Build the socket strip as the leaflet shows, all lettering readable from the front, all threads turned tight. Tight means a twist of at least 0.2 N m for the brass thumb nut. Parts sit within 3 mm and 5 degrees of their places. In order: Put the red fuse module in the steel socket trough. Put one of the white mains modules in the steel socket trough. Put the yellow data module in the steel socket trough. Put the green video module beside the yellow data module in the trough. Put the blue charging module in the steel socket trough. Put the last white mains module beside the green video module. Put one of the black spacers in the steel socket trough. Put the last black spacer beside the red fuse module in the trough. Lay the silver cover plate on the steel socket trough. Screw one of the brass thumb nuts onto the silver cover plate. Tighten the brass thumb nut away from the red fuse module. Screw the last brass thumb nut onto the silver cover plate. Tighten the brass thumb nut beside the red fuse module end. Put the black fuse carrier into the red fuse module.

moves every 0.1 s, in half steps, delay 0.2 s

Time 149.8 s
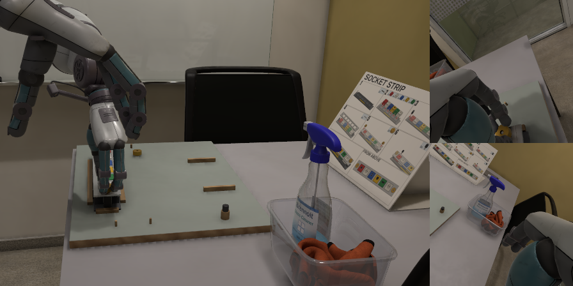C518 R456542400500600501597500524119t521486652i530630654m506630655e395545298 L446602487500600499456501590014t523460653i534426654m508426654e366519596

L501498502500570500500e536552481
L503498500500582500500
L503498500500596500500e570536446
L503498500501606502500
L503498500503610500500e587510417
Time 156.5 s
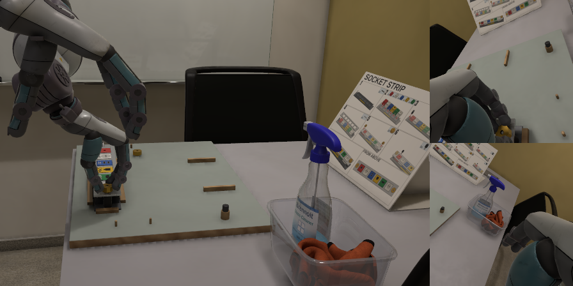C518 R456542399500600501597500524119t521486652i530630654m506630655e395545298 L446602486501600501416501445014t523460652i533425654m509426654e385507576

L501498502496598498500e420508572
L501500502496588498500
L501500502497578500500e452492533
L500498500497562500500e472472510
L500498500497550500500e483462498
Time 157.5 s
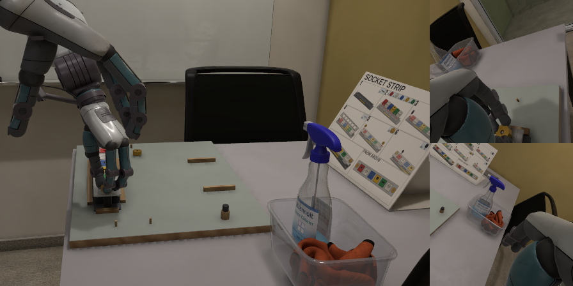C518 R456542399500600501597500524119t521486652i530630654m506630655e395545298 L446602487500600500425500566014t523460653i533425654m509426654e365502591

L503498500500546500500
L501498502498548501500t499478492
L501498502498556501500e520562502
L501498502500564500500
L503498500500570500500e539556481
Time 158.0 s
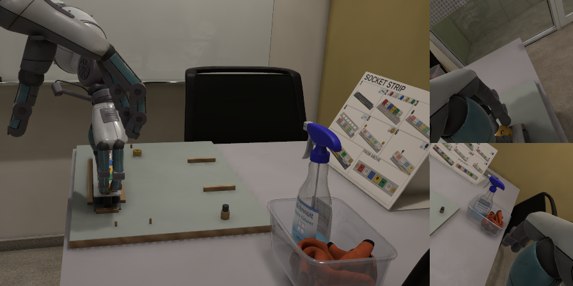C518 R456542399500600501597500524119t521486652i530630654m506630655e395545298 L446602487500600499459501591014t523460653i533425654m509426654e367515594

Re500498500 L503498500500584500500e555550463
L503498500500600500500e571540445
L503500500501608502500e582528429
L502500499503610500500e586514415
L502498499503606500500
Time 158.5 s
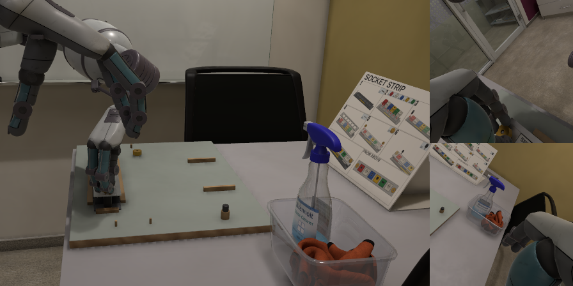C518 R456542400500600500597500524119t521486652i530630654m506630655e395545298 L446602487500600498539502592014t523459652i534425655m509426654e383530584

L502498499503596500500t498479493e565498422
L500500500503582500500
L500500500504570499500e542490443
L500500500504554499500
L500500500504540499500
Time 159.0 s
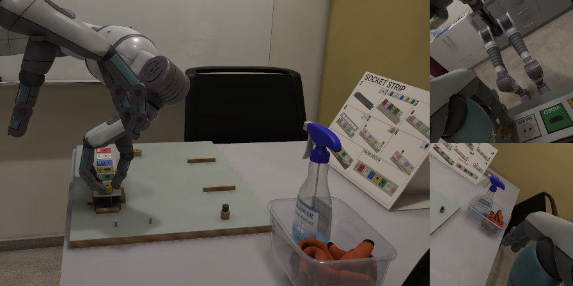C518 R456542400500600500597500524119t521486652i530630654m506630655e395545298 L446602487499600498595501530014t522460652i533425654m509426654e397531567

L501500502503522500500
L501500502503508500500
hold
hold
L501498502t499487496i499507498m499507497
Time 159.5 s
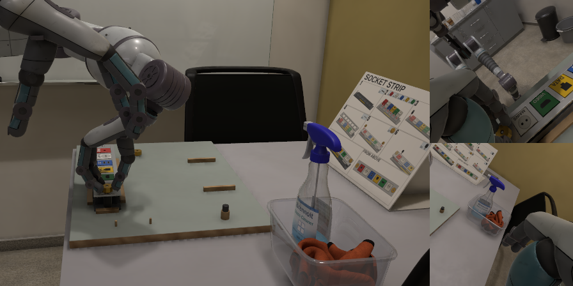C518 R456542400500600501597500524119t521486652i530630654m506630655e395545298 L446602487499600499600501506014t521460652i533425654m509426654e400531563

L501496502t500498500i500501500m500501500
L501494502t500501500i500499500m500499500
L500494500502498499500
L500494500500478500500t500501499i499500499m500500499e492494512
L501494502500452500500t500501500i500499500m500500499
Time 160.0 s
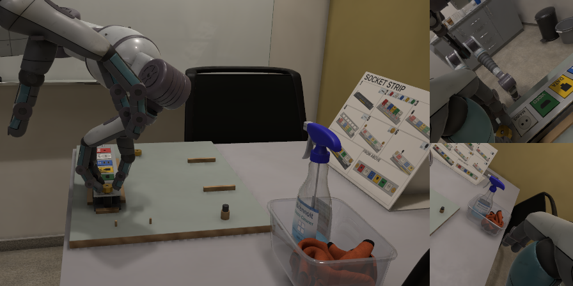C518 R456542399500600501597500524119t521486652i530630654m506630655e395545298 L447601487499600500600501506018t521461653i534423655m509423655e400530563

L500496503500422500500t500504500i500496500m500496500e463502553
L500500503500400500500t500507501i500492500m500492500e445502572
L500500503498388501500t500505501e431500584
L497500503497386500500t500503500i500496500e419492588
L497500503497388500500
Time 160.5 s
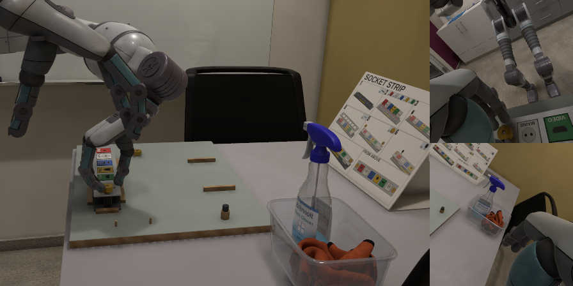C518 R456542400500600501597500524119t521486652i530630654m506630655e395545298 L447600487499600502577499564028t521466653i534418654m509418654e393530572

L498498501497390500500t500501500e414474575
Re501500502 L497498500496402498500
L496498498496416498500e439454542
L496502498497424500500
L500498500499434498500e466432509
